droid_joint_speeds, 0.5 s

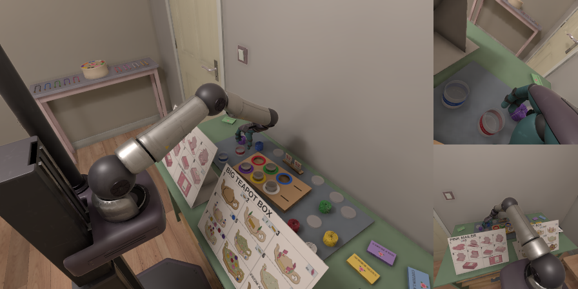R joints -10 75 -1 49 47 65 -107, 643 229 92, -8 6 -100, -6 100 6, 59, tips 15 10 124, 24 84 126, 6 84 125, -10 40 66, -22 39 60. Torso joints 778. Base. Camera 113 -509 816, 36 70 -62, 86 -50 -7

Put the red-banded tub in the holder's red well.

[-0.08, 0.05, 0.00, -0.07, -0.09, -0.01, -0.11, 0.38, 0.000, 0.000, 0.000, 0.000, 0.000, 0.000, 0.000, 0.000, 0.000, 0.000, 0.000, 0.000, 0.000, 0.000, 0.000, 0.000, 0.000, 0.000, 0.000]
